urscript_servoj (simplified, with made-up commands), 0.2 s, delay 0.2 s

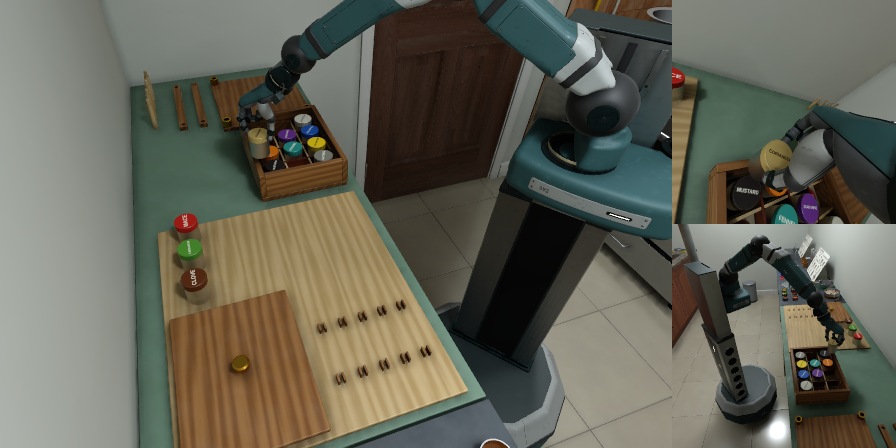R joints 76 50 79 15 5, 245 -674 166, 5 1 -100, 17 -98 0, 31, tips 15 15 124, 15 77 125, 6 45 67. Torso joints 750. Base. Camera 921 7 767, -60 -40 -70, -56 83 1
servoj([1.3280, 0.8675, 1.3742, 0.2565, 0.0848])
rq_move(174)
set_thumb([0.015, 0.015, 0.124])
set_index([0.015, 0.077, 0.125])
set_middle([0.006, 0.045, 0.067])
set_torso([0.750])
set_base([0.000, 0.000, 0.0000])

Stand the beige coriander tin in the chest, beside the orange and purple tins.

servoj([1.4490, 0.9966, 1.1292, 0.3674, 0.0811])
rq_move(214)
set_thumb([0.015, 0.021, 0.124])
set_index([0.016, 0.071, 0.124])
set_middle([0.006, 0.045, 0.066])
set_base([0.000, 0.000, -0.0001])
